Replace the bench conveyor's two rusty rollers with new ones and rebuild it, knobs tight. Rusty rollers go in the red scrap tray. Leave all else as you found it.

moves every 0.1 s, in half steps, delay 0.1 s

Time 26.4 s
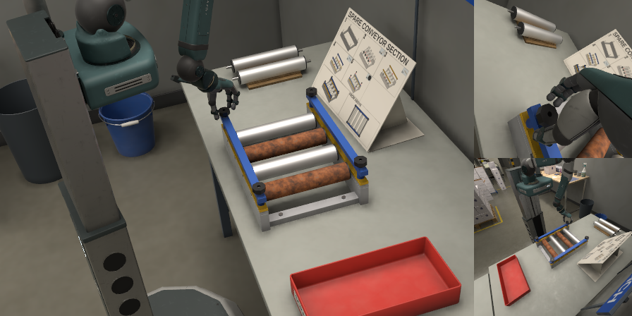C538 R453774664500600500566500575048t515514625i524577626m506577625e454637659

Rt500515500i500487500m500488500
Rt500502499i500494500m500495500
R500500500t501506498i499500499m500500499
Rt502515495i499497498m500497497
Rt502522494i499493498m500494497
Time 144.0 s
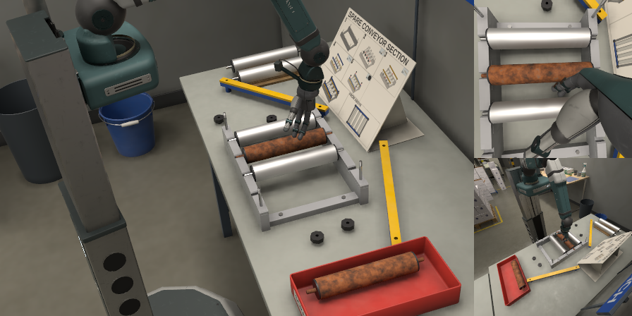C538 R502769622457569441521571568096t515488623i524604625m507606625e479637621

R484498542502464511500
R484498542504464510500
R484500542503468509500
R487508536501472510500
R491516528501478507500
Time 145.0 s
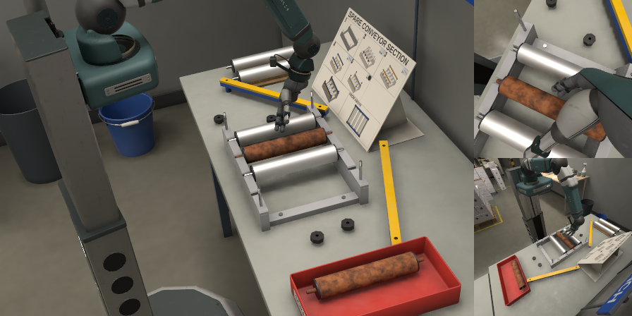C538 R497774637476566429482569570096t515488623i524604625m507606625e475646633

hold
R500514497
R499530496
R500542492
R502546490501498499500
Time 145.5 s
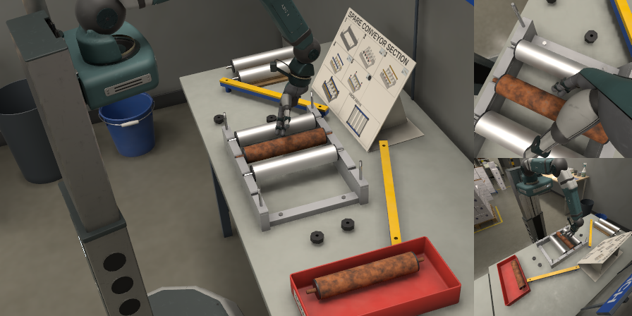C538 R497780636475566429482569570096t515488623i524604625m507606625e476651633

R500542489
R502532490500500500500
R502526490500500500500m499500501
R502520493
R500512497
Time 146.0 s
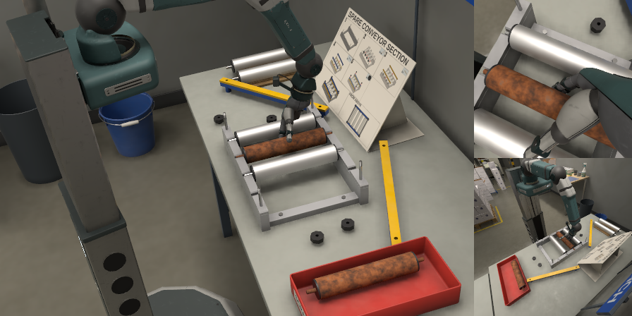C538 R497789634476567430482568571096t515488623i524605625m506607626e477660631

hold
Ri499502500
R500500500500500500500t500505501i499500500m500494499
Rt500511501m500488499
Rt500513501m500489500
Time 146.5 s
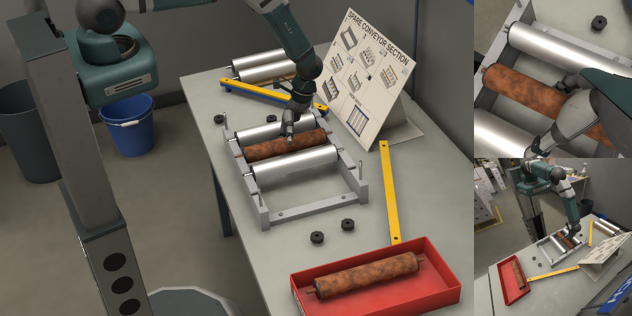C538 R497789634476567430482568571095t515493624i523606624m506601625e477660631

Rt500513500m500487500
Rt500511500m501500500
R500498500t500512500i500501500
Rt500514500m500502500
Rt500516500
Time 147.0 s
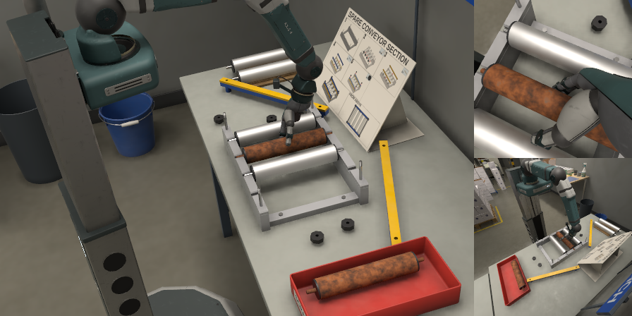C538 R497789634476567430482568571075t515512625i523605625m507600625e477660631

Rt500508499i500496501m500495500
Rt501514497i500491502m500489500
Rt502522494i500485504m500483500
Rt502524493i499485503m500482499
Rt502520493i499485502m500480498
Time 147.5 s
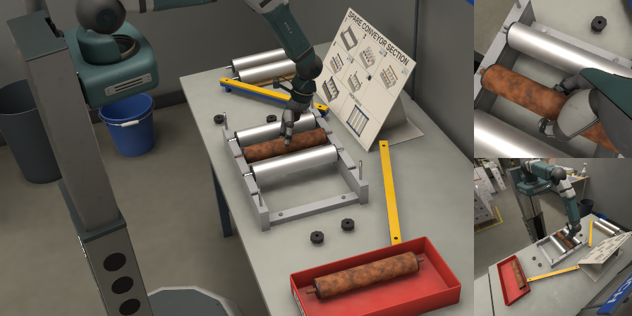C538 R497790634476567430482568571045t516536621i524597627m506595625e477660631

Rt501514495i499483500m500479497
hold
hold
Rt501514495
R500500497
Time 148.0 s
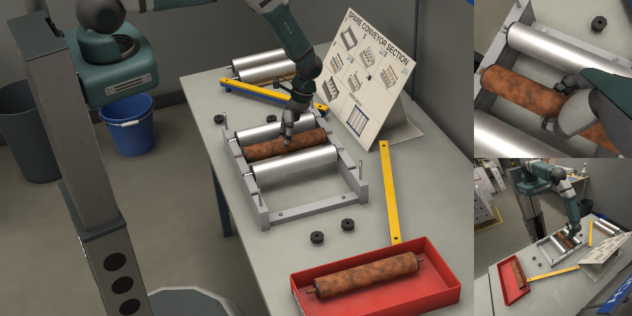C538 R497790634476567430482568571044t516536621i524595626m507594625e477660631

R500502500
R499502501i499486501m499480498
R499502501
R500502500t502517493m499482498
R500500500
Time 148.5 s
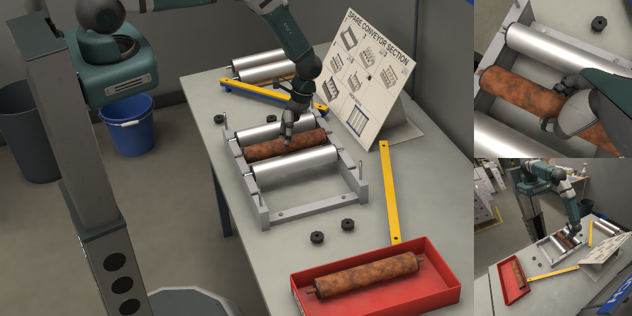C538 R497790635476567429482568571044t516533622i524593626m506592625e476661632

R499488499
R500472497
R501450499
R500438500t502519492i500489501
R501440501
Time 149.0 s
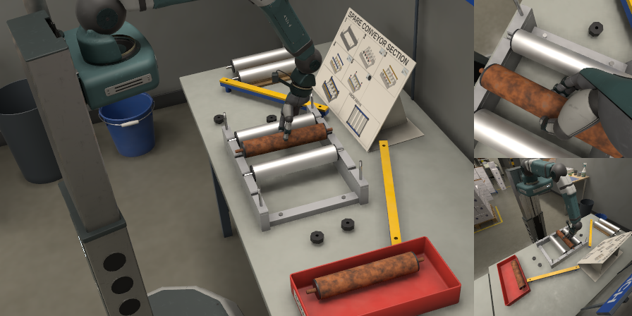C538 R497781635476567430482568571044t516533622i523593626m506591625e476652632

R501452501
R500472500
hold
hold
R501498499500500500500
